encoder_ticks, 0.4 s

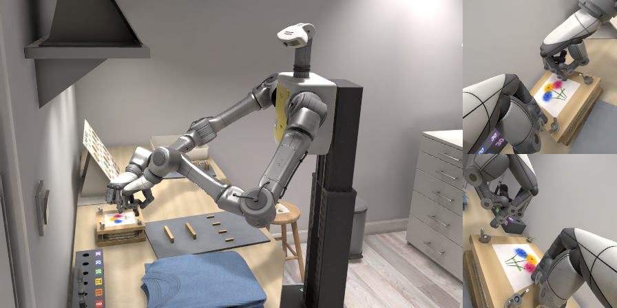R joints 58 12 -65 66 46 -27 20, 736 171 71, 15 32 -93, 60 72 35, 0, tips 23 48 87, 20 42 130, 7 47 80, -11 43 71. L joints 28 41 -30 109 31 -77 35, 660 266 104, 0 0 -100, -99 17 0, 0, tips 22 -47 87, 19 -50 134, 7 -47 80, -11 -44 71. Torso joints 762. Base. Camera 496 1715 772, -10 -95 -30, -99 10 2
2710,2179,1309,2802,2569,1737,2275,0,23,48,87,20,42,130,7,47,80,-11,43,71,2370,2513,1712,3287,2401,1172,2441,0,22,-47,87,19,-50,134,7,-47,80,-11,-44,71,762,0,0,2048

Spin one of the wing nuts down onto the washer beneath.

2704,2169,1299,2775,2576,1750,2262,0,23,48,87,19,43,130,7,47,81,-10,43,71,2383,2496,1702,3258,2390,1180,2444,0,23,-47,86,19,-51,135,6,-47,81,-11,-44,71,760,0,0,2048
